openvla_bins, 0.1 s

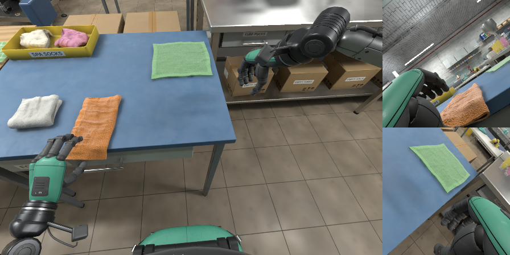R 167 -121 505, -1 58 82, -42 -74 52, 32, tips 15 23 124, 21 70 126, 4 70 125, -12 71 122, -27 72 109. L -304 69 473, 1 -36 93, -1 93 36, 64, tips 15 -8 125, 21 -86 126, 4 -87 125, -13 -87 122, -27 -88 109. Base. Head -5 47. Camera 1266, 1 -57 -82

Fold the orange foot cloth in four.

128 128 128 128 128 128 86 128 128 128 128 128 128 128 128 128 128 128 128 128 128 128 128 131 137 132 129 129 170 128 128 128 128 128 128 128 128 128 128 128 128 128 128 128 128 128 128 128 128
